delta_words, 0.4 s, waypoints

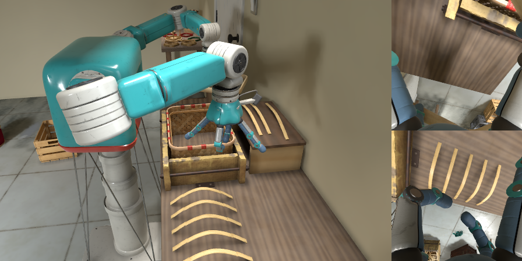R 57 385 600, -1 100 0, -34 0 -94, 21, tips 0 -17 111, 94 0 111, 0 17 111, -94 0 111. L 49 442 1198, 0 100 0, -32 0 -95, 126, tips 0 85 108, 102 0 102, 0 -88 114, -103 0 101. Base. Camera 628, -2 49 87, 100 3 0

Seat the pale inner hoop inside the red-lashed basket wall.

R right 1 up 1 ccw 3 open 1t500499501i503500497m500500501r497500497 L left 16 up 18 near 77 cw 17t500532465i503500497m500466443r498500497 B500500500
